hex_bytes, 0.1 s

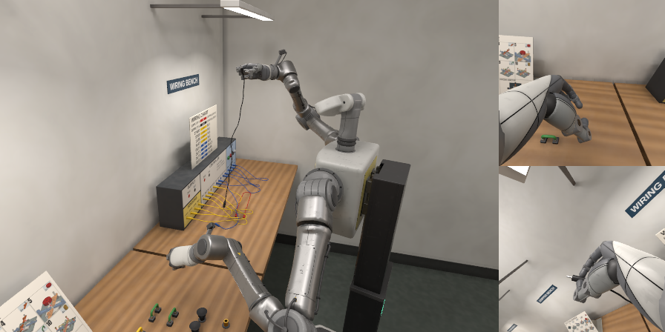R -27 115 1335, -51 5 -86, -86 0 51, 0, tips 18 39 122, 19 62 124, 7 48 68, -11 47 61. L -221 749 929, -5 80 60, 100 0 8, 12, tips 17 -31 122, 18 -71 123, 7 -46 80, -11 -43 71. Base. Camera 932, 1 37 93, 100 -2 0

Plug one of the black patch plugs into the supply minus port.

800800800800800800FFF800800800800800800800800800800800800800800800800800800E47800800800800800800800800800800800800800800800
